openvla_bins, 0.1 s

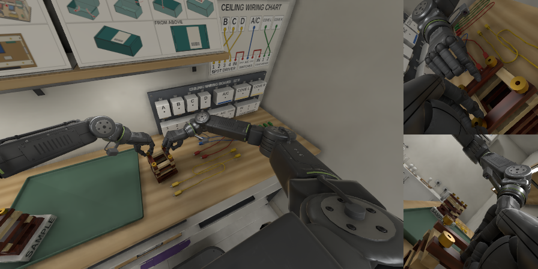R -146 73 577, -53 78 34, -70 -17 -70, 0, tips 17 37 67, 14 42 105, 5 37 62, -9 33 56, -18 32 50. L -226 76 562, -1 72 69, -84 37 -40, 6, tips 16 -28 104, 21 -49 106, 4 -46 104, -9 -36 47, -18 -35 43. Base. Head -25 44. Camera 567, 0 -72 -69

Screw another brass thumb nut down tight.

128 128 128 128 128 128 0 128 128 128 128 128 128 128 128 128 128 128 128 128 128 128 128 128 128 128 148 147 0 128 128 128 128 128 128 128 128 128 128 128 128 128 128 128 128 128 128 128 128
